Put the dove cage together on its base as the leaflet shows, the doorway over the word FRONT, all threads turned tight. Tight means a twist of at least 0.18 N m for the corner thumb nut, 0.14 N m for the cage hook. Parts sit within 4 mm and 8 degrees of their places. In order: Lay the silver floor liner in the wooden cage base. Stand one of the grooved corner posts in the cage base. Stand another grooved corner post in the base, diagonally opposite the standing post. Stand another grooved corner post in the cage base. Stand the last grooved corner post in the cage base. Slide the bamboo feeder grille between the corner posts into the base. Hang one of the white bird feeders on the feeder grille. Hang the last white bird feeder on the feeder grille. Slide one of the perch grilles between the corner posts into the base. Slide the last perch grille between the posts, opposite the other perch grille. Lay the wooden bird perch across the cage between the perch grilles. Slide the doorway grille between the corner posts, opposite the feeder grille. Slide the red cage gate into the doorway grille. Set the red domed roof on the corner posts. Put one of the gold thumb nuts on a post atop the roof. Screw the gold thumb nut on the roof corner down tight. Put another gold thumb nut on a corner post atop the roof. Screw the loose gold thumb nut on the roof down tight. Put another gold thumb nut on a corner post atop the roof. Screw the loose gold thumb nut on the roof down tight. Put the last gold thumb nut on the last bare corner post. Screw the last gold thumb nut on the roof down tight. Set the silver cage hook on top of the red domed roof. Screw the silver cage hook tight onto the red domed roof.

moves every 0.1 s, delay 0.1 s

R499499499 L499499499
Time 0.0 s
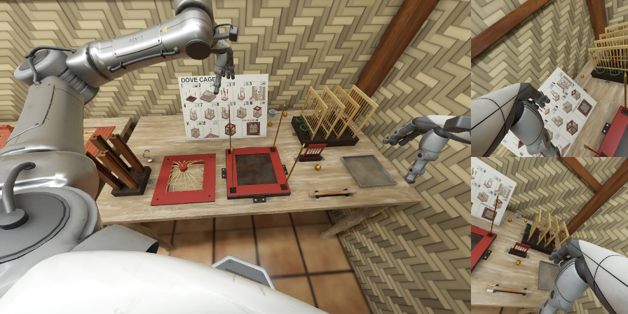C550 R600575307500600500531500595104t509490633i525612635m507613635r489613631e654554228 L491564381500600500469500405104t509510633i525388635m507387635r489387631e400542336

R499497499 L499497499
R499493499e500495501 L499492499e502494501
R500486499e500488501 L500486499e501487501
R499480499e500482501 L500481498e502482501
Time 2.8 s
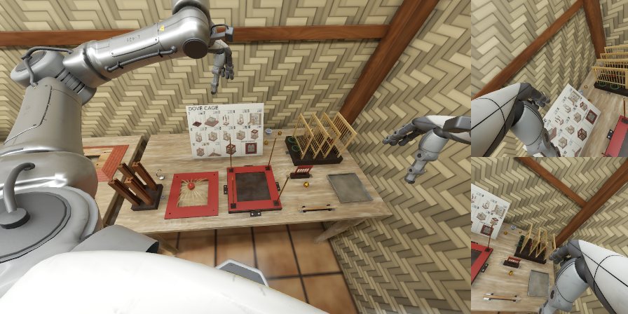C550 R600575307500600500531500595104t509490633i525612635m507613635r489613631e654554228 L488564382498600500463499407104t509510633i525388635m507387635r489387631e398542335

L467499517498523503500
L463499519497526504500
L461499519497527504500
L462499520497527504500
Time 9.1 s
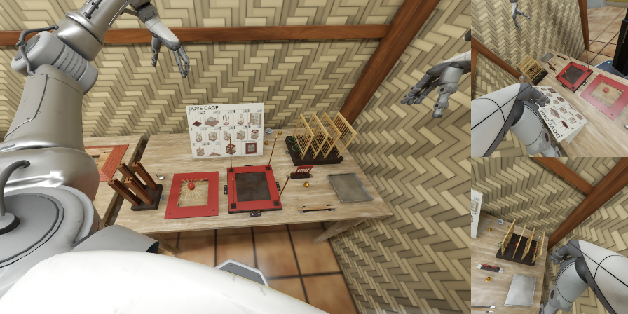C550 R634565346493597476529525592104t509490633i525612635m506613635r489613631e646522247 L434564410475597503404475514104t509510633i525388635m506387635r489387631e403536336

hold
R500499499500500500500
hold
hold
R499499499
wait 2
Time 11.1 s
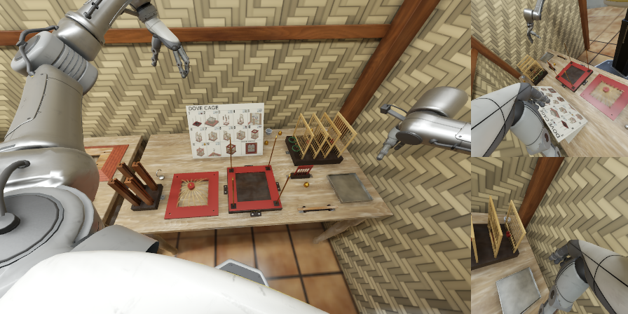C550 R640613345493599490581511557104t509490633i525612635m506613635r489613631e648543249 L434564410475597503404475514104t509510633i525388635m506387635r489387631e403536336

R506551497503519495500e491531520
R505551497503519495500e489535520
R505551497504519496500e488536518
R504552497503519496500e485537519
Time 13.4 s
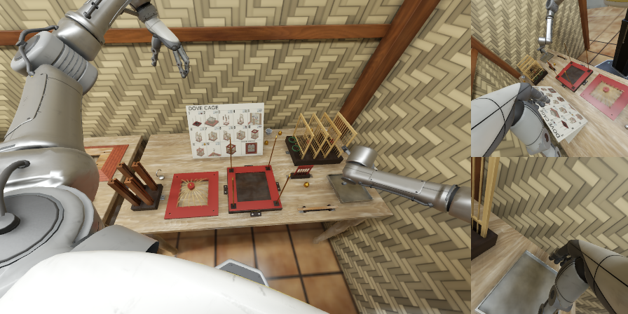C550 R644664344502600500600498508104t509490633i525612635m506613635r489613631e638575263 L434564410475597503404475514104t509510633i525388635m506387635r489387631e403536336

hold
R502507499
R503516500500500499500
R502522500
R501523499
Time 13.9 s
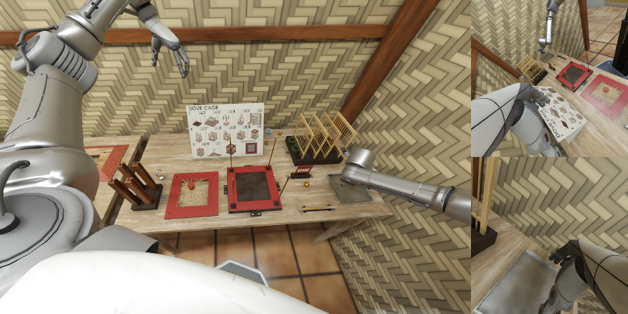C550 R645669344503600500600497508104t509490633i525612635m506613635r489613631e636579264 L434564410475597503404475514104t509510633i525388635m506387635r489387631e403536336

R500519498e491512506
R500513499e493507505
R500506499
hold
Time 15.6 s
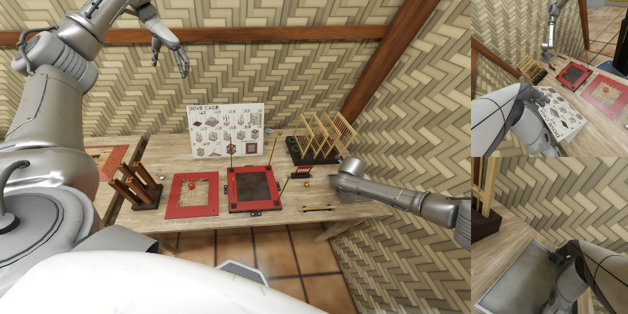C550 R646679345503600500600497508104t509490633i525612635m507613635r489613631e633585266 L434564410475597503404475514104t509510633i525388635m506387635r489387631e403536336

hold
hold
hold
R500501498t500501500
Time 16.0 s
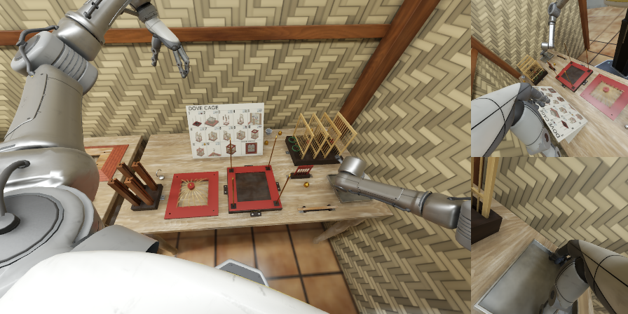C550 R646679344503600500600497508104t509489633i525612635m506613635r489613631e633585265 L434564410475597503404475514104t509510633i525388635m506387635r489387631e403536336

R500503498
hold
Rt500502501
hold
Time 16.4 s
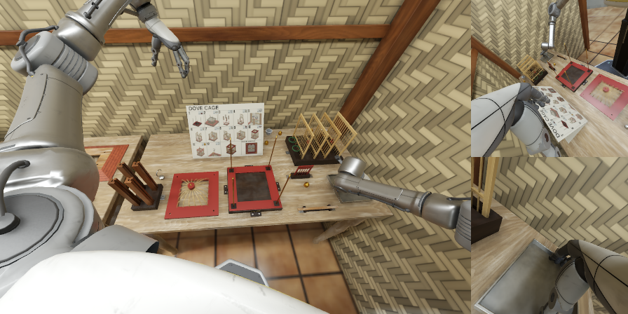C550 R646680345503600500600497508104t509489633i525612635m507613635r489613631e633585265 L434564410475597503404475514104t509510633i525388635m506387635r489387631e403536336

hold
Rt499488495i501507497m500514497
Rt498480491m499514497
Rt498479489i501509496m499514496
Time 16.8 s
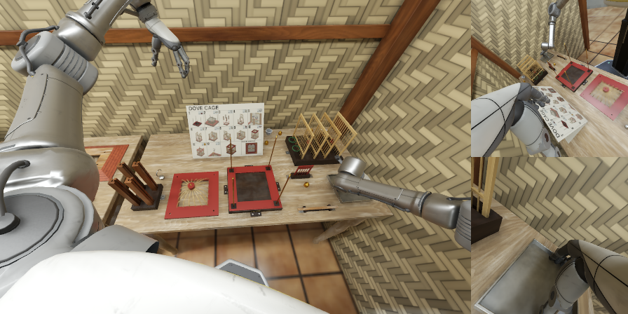C550 R646680344503600500600497508104t508488632i525614634m507616635r489613631e633585265 L434564410475597503404475514104t509510633i525388635m506387635r489387631e403536336

Ri501511495m498514496
Rt498481490i500510496m498514496
Rt498480489i501513494
Rt498480489m498514495
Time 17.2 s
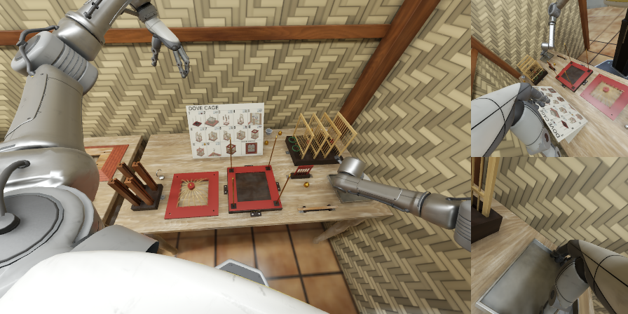C550 R646680344503600500600497508104t508485631i526620632m506619634r489613631e633585265 L434564410475597503404475514104t509510633i525388635m506387635r489387631e403536336

hold
hold
R501491499
R501479498
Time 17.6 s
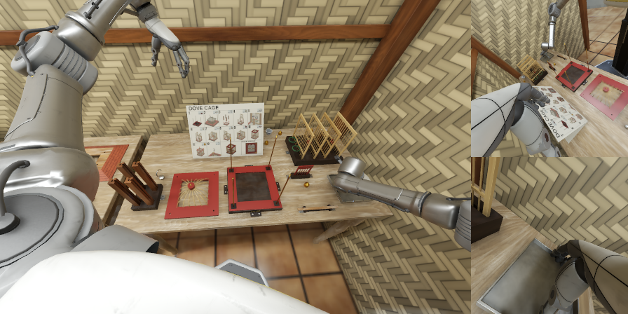C550 R645680344503600500600497508104t508486632i525622630m506620634r489613631e633585265 L434564410475597503404475514104t509510633i525388635m506387635r489387631e403536336

R502466494501495500500
R504460488500487500500e523469480
R507457482500479501500e527464472
R508458478499473501500e528461461
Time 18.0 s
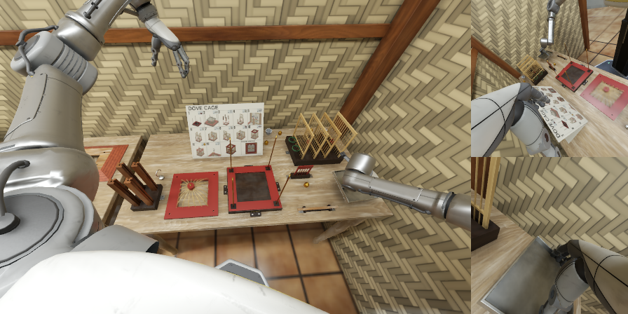C550 R646668342503600501598497517104t508486632i526621631m504621633r489613631e640576259 L434564410475597503404475514104t509510633i525388635m506387635r489387631e403535335

R508459476499471501500e525461457
R509458476500470501500e521461455
R509458476500470501500e516460456
R509458475499470501500
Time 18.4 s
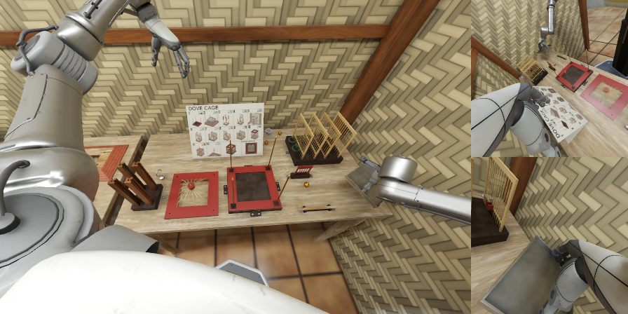C550 R650650333502600501583497556104t508486631i526621631m504621633r489613631e651559241 L434564410475597503404475514104t509510633i525388635m506387635r489387631e403536336

R508458476499470501500
R508458476500471501500
R509458476500471501500
R509458476499471501500
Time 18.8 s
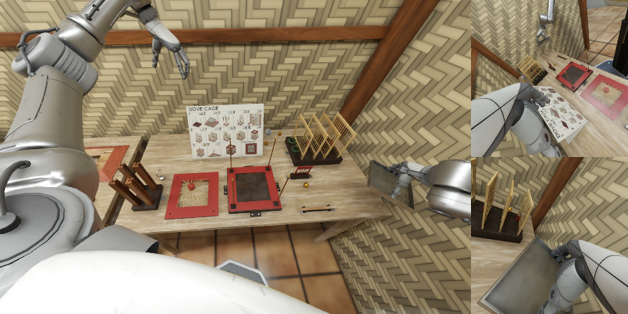C550 R653634323502600501550498586104t508486631i526621631m504621633r489613631e654543221 L434565410475597503404475514104t509510633i525388635m506387635r489387631e402536336

R508460477499472501500
R508463479500474501500
R508464480500476501500
R507465481500476501500
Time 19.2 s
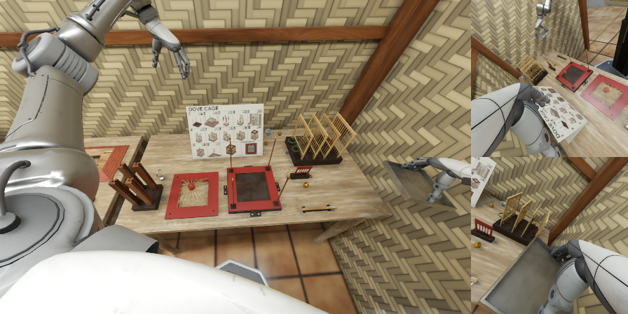C550 R657617313501600501511499599104t508486632i526621631m504621633r489613631e652529208 L434565410475597503404475514104t509510633i525388635m506387635r489387631e403536336

R504468483500478501500
R502474487500483501500
R501484492499489501500
R501492497
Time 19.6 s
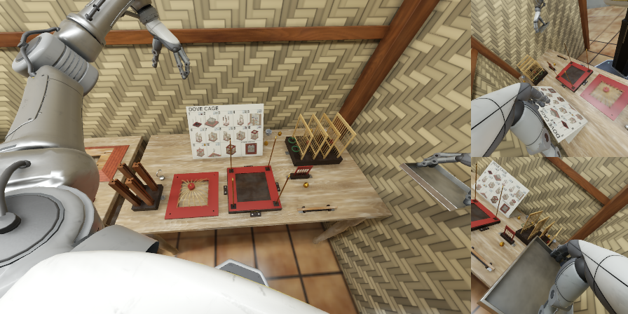C550 R659605306500600501480499598104t508486632i526621631m504621633r489613631e650523201 L434565410475597503404475514104t509510633i525388635m506387635r489387631e403536336

hold
hold
hold
hold
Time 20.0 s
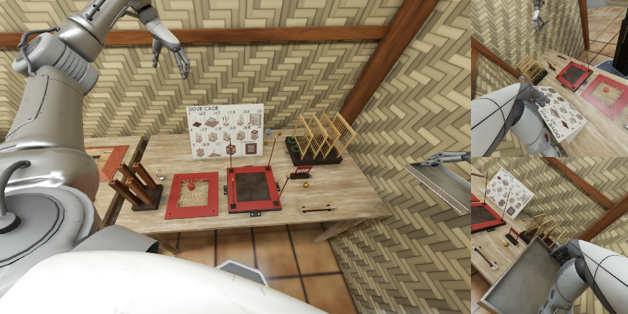C550 R660603306499600500476499597104t508486632i526621631m504621633r489613631e650523201 L434565410475597503404475514104t509510633i525388635m506387635r489387631e403536336

hold
R498498498
hold
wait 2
B499502503
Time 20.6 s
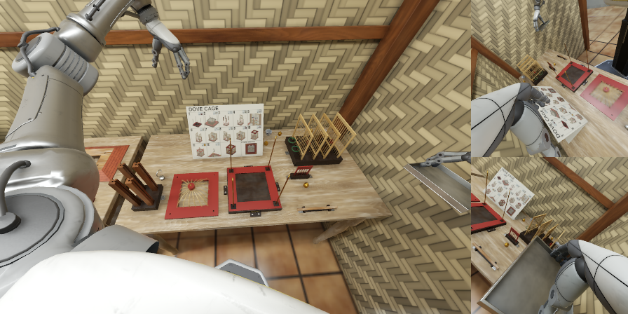C550 R659603306499600500476499597104t508486632i526621631m504621633r489613631e650522201 L434565410475597503404475514104t509510633i525388635m506387635r489387631e403536336

B496509512
B491519525
B486528537
B481536548
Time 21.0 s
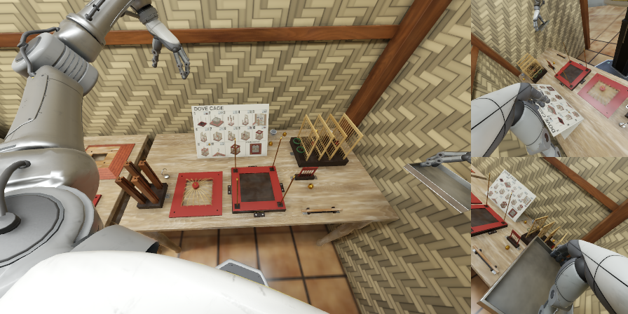C550 R658604306498600500476499597104t508486632i526621631m504621633r489613631e647522201 L434564410474596503405474514104t509510633i525388635m506387635r489387631e399536336

B477543558
R497498499500500499500 B474549567
B472552572
B470554574
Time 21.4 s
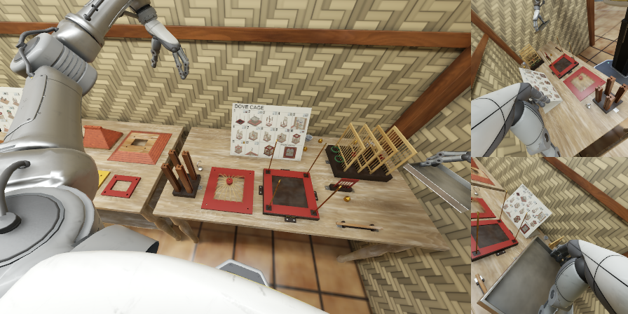C550 R659603305499600500476499597104t508486632i526621631m504621633r489613631e649522200 L434565410475597503404474514104t509510633i525388635m506387635r489387631e402536335

B470554575
B471553573
B473549569
R501499498 B475545562
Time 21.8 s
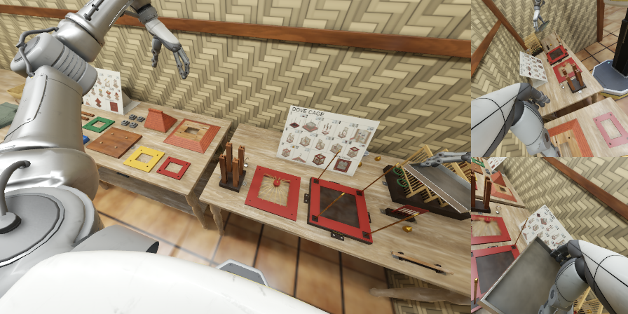C550 R659603305500600500476500597104t508486632i526621631m504621633r489613631e650522200 L434565410475597503404475514104t509510633i525388635m506387635r489387631e403536335

B480538553
B484531542
B489522530
B494512516
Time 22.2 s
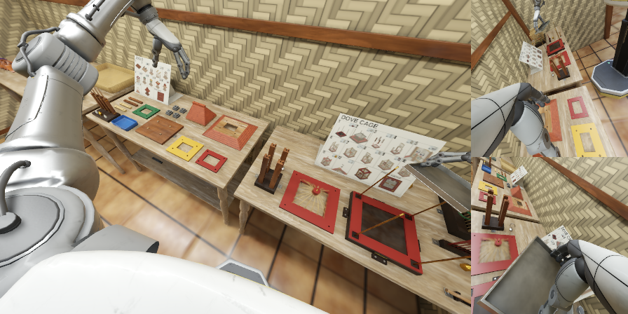C550 R660603306500600500476500597104t508486632i526621631m504621633r489613631e651523201 L435565410475597503404475514104t509510633i525388635m506387635r489387631e404536336

hold
hold
hold
hold
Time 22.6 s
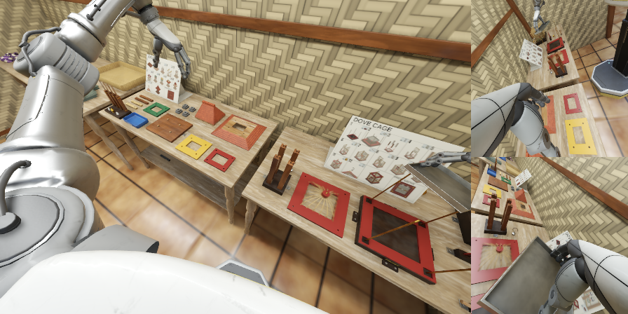C550 R660603306500600500476500597104t508486632i526621631m504621633r489613631e650523201 L435565411475597503404475514104t509510633i525388635m506387635r489387631e403536336

hold
hold
hold
hold
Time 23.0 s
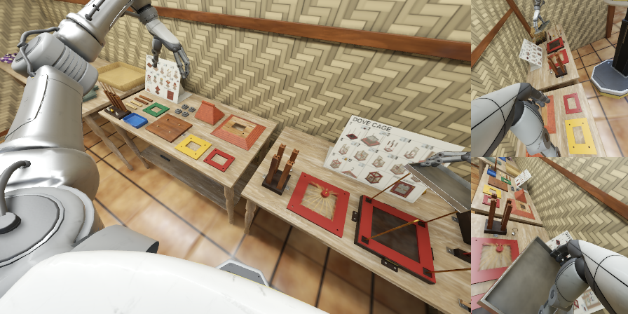C550 R659603306500600500476500597104t508486632i526621631m504621633r489613631e650523201 L434565410475597503404475514104t509510633i525388635m506387635r489387631e403536336

hold
hold
B502498500
B511490502
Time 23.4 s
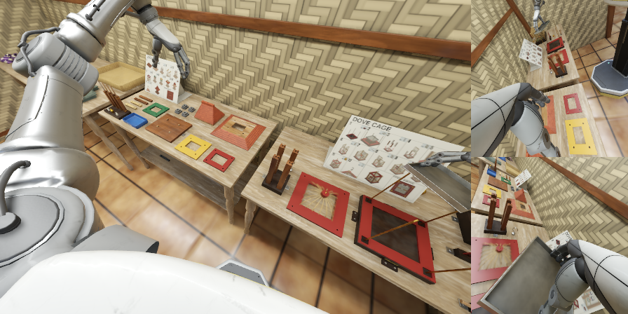C550 R659603306499600500476500597104t508486632i526621631m504621633r489613631e649523201 L434565410475597503404475514104t509510633i525388635m506387635r489387631e402536336

B522479504
B531470504
B536466504
B535466505
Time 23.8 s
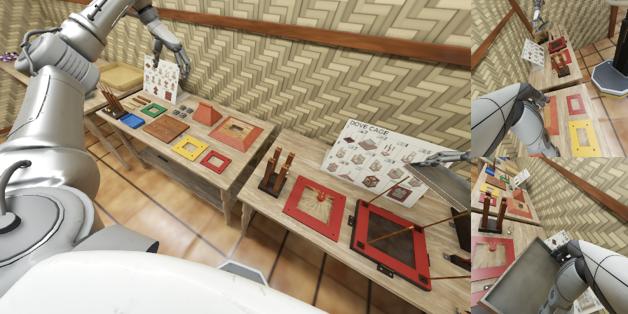C550 R661602307500600501476500597104t508486632i526621631m504621633r489613631e652523203 L435565411476597503404475514104t509510633i525388635m506387635r489387631e406536338

B528473504
B517483502
hold
hold
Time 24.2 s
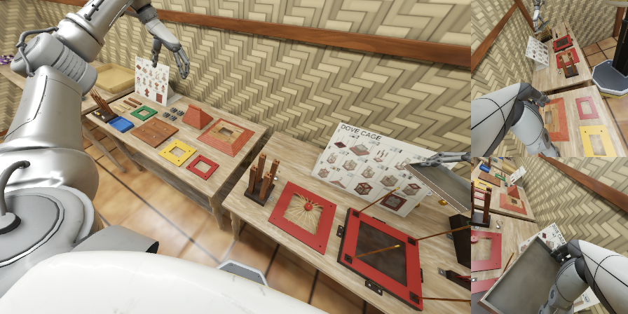C551 R658604305499600500476500597104t508486632i526621631m504621633r489613631e646522198 L433565410474596503405474514104t509510633i525388635m506387635r489387631e399536334

hold
hold
hold
hold
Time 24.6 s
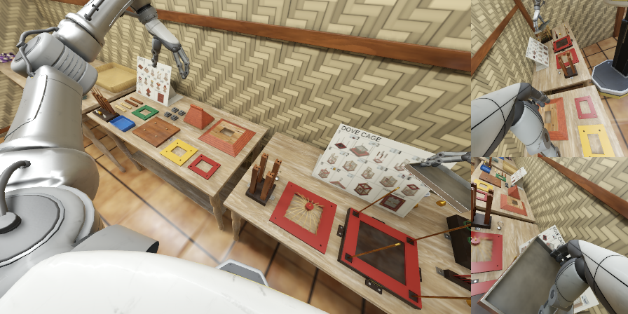C550 R660603306500600501476499597104t508486632i526621631m504621633r489613631e651523201 L435565411475597503404475514104t509510633i525388635m506387635r489387631e404536337

hold
hold
hold
hold
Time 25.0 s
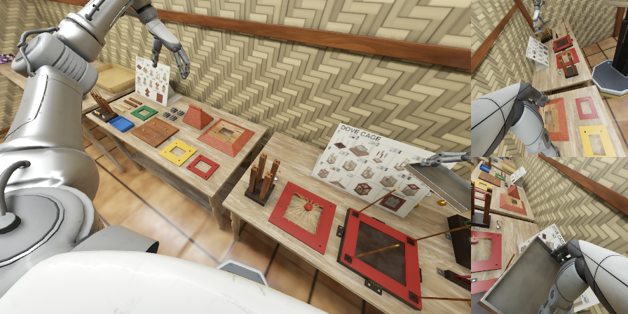C550 R659603306499600500476500597104t508486632i526621631m504621633r489613631e649522200 L434565410475597503404474514104t509510633i525388635m506387635r489387631e402536336

B500501497
B501505485
B501511467
B502516452
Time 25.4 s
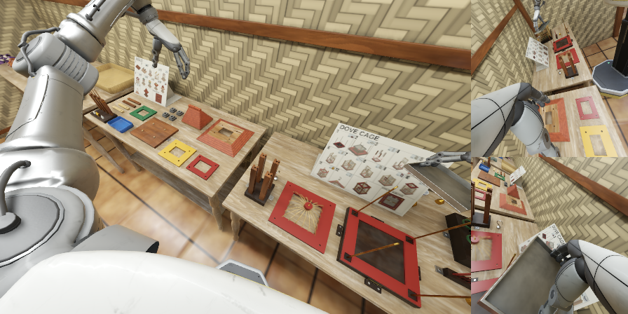C550 R659603306499600500476500597104t508486632i526621631m504621633r489613631e650523201 L434565411475597503404475514104t509510633i525388635m506387635r489387631e402536336

B502519444
B502520442
B502518448
B502514460
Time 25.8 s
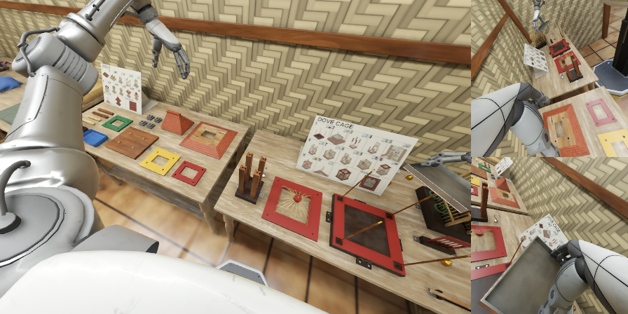C550 R659603306499600500476500597104t508486632i526621631m504621633r489613631e650523201 L434565410475597503404475514104t509510633i525388635m506387635r489387631e403536336

B501507478
hold
hold
hold
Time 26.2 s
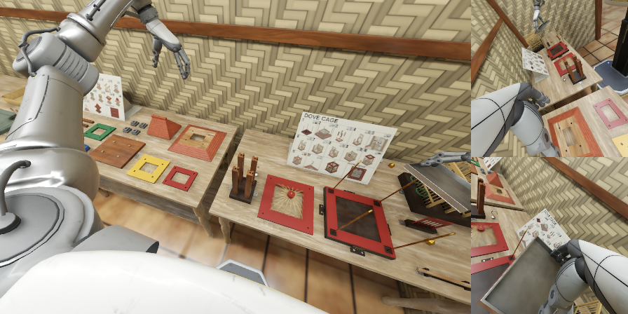C550 R659603306500600500476499597104t508486632i526621631m504621633r489613631e650523200 L434565410475597503404475514104t509510633i525388635m506387635r489387631e403536336

hold
hold
hold
hold
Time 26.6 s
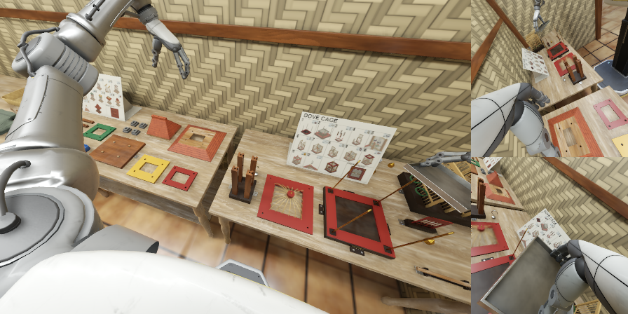C550 R659603306499600500476499597104t508486632i526621631m504621633r489613631e650523201 L434565410475597503404475514104t509510633i525388635m506387635r489387631e402536336

hold
R498498499500499500500 L501500497
R493498499500494500500 L508503492500499499500
R488499499501487500500 L517506487500498497500
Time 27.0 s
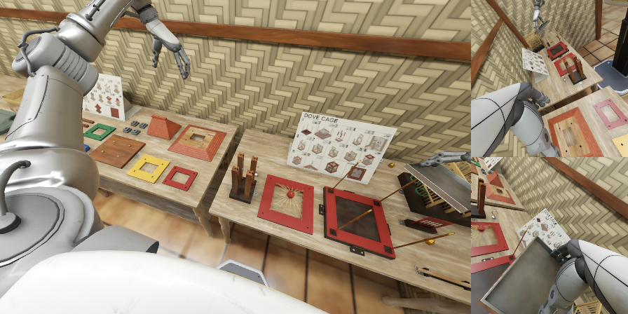C550 R659603306499600500475500597104t508486632i526621631m504621633r489613631e650523201 L435565410475597503404475514104t509510633i525388635m506387635r489387631e402536336

R482499498501480501500 L527510480500498495500
R477499499501474501500 L535513474500497494500
R473500499501471501500 L539515471500497493500
R473500499501470501500 L541516471500497493500e488511493
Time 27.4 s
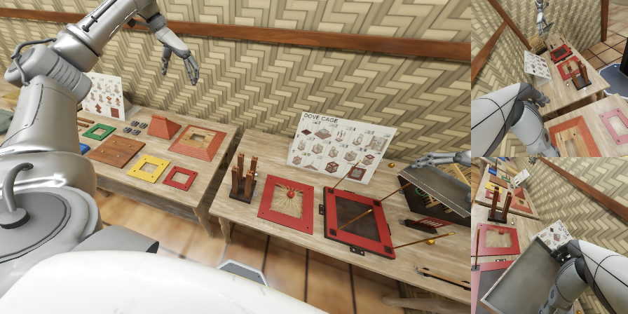C550 R652603306499600502449498586104t508486632i526621631m504621633r489613631e650523204 L446570403480598503403480511104t509510633i525388635m506387635r489387631e396541333

R474502499501471502500 L542516471500496493500e490512493
R476506499500473502500 L542516470500496492500e493515496
R479513499500477501500 L542516470500497492500e496515498
R481518500500481500500 L542516471500497492500e498512500
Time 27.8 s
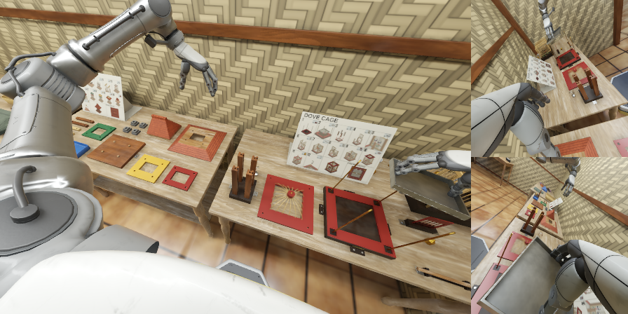C550 R641605305496600502418496557104t508486631i526621631m504621633r489613631e652525212 L465577390489599502401489505104t509510633i525388635m506387635r489387631e391546330

R485526499500485501500 L541517471500497493500e500514500
R489532499500488501500 L541516470500496493500
R493538499500492500500e502517521 L542516470500496492500
R496544498500496500500e501517520 L543516470500497492500
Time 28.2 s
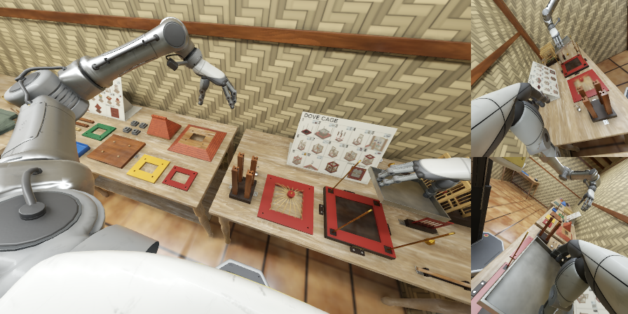C550 R635616306495600502407494535104t508486631i526621631m504621633r489613631e653531221 L484584378498600502400498500104t509510633i525388635m506387635r489387631e390551330

R498548499 L542516471500497493500
R499550499 L542517470500497493500
R499550499 L542516470501497492500
R499550499e498528519 L542516471501496492500
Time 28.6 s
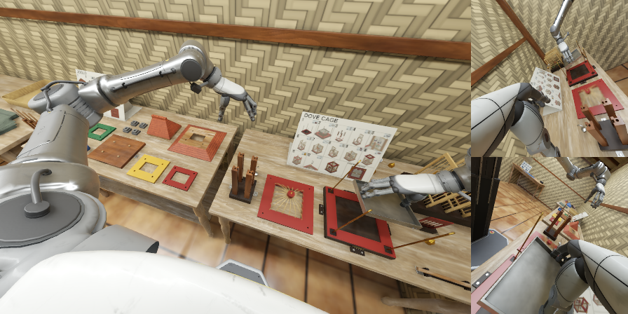C550 R634638306494600501405494532104t508486631i526621631m504621633r489613631e653540229 L503592366507600502400507495104t509510633i525388635m506387635r489387631e394559332

R498548499e497528519 L542517470500496493500
R498543499e496528517 L542516470500497493500
R499533498 L541517470501497493500
R499522499 L541517470501497492500
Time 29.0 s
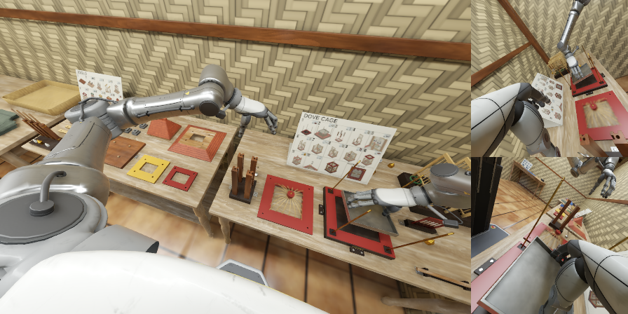C550 R634660305494600501405494532104t508486631i526621631m504621633r489613631e652554236 L522600353517599503402517490104t509510633i525388635m506387635r489387631e403572335

R499510499 L541517470501497492500
R499502499 L541516471501497493500
L540515472501497493500
L537514474501497494500
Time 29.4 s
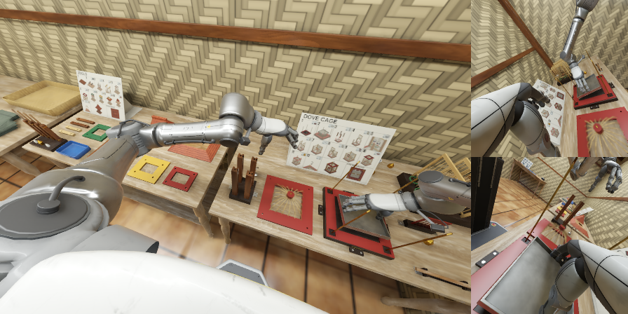C550 R634668305494600501405494532104t508486631i526621631m504621633r489613631e651559237 L541608341526596505405527485104t509510633i525388635m506387635r489387631e418590334

L528512479500497495500
L519508485500498496500
L508504492
L501500497
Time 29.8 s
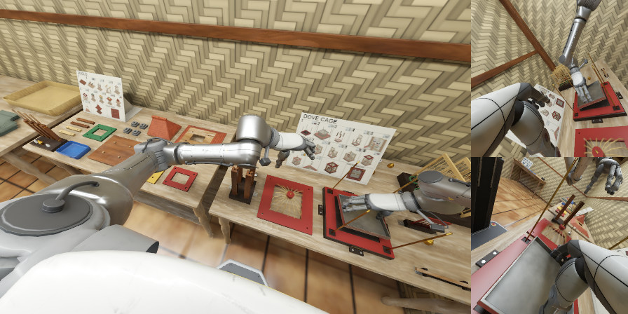C550 R634668305494600502405494532104t508486631i526621631m504621633r489613631e651559238 L554613333533594506408533481104t509510633i525388635m506387635r489387631e430604330

hold
hold
hold
hold
L499499499
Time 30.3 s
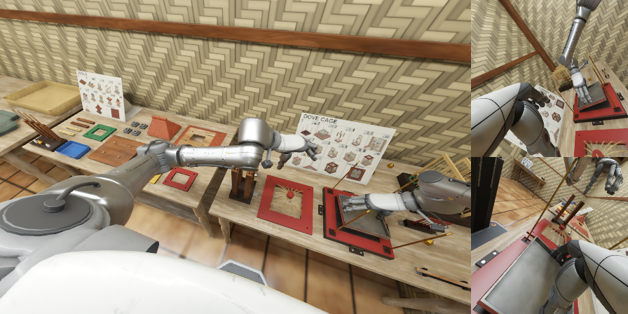C550 R634668305494600502405494532104t508486631i526621631m504621633r489613631e651559238 L555613332533594506408534482104t509510633i525388635m506387635r489387631e431604330

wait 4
L498499500
hold
hold
hold
R498499500
R498502500
R498504500501499500500
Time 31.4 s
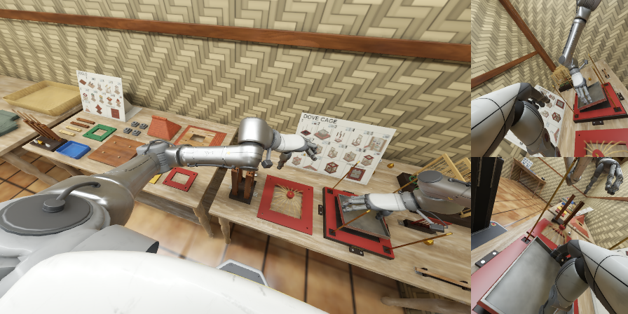C550 R634668306494600502405494532104t508486631i526621631m504621633r489613631e651559238 L555613332533594506408534482104t509510633i525388635m506387635r489387631e431604330

R498504499
R498503499
R498503499
R498503500
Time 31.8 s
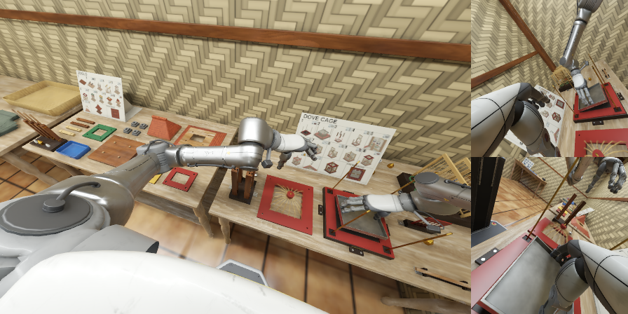C550 R633670306494600502405494531104t508486631i526621631m504621633r489613631e651561238 L555613332533594506408534482104t509510633i525388635m506387635r489387631e431604330

R498503500 L498500499
R499503499
R499503499
R499503499
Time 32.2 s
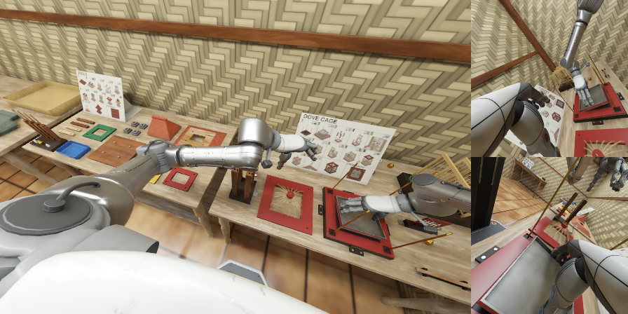C550 R633673306494600502405494531104t508486631i526621631m504621633r489613631e651563239 L555613332533594507408534482104t509510633i525388635m506387635r489387631e431604330

R499504499
R499504499
R499503499
R498503500
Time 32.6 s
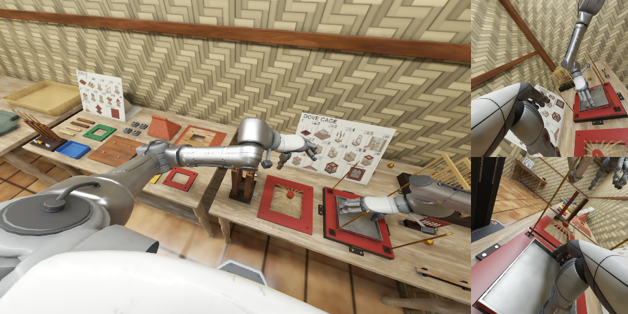C550 R633675306494600502405494531104t508486631i526622631m504621633r489613631e650565239 L555613332533594506408534482104t509510633i525388635m506387635r489387631e431604330

R498503500
R499502499
R499498499
hold
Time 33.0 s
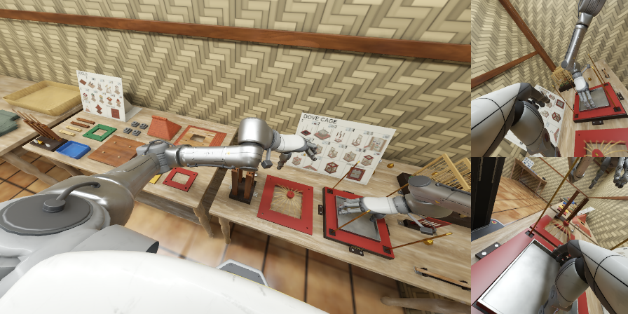C550 R633676306494600503405494531104t508486631i526622630m504621633r489613631e650566240 L555613332534594507408534482104t509510633i525388635m506387635r489387631e432604330

hold
hold
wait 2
Rt500505502i499488505m502491502r500498500
R499499499t501507502m503488502
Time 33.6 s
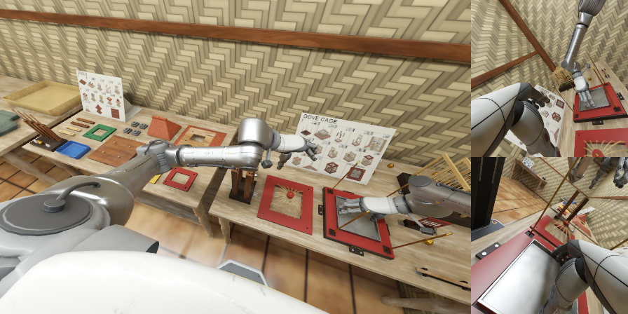C550 R633676306494600502405494531104t508486631i526622631m504621633r489613631e650566239 L555613332533594506408534482104t509510633i525388635m506387635r489387631e431604330

Rt501508503i499486506m503487503
Rt501508503i500496502m501495501
Rm499500500
Rt501505501i500502499m499502499
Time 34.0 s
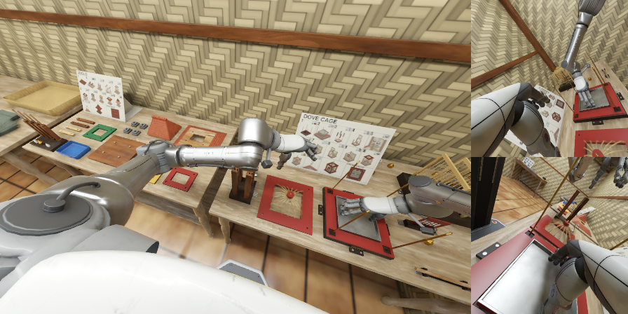C550 R634676306495600502405494531102t509491633i525609636m507609636r489611631e650566240 L555613332533594507408534482104t509510633i525388635m506387635r489387631e431604330

hold
Rm500501500
hold
hold
R498489499
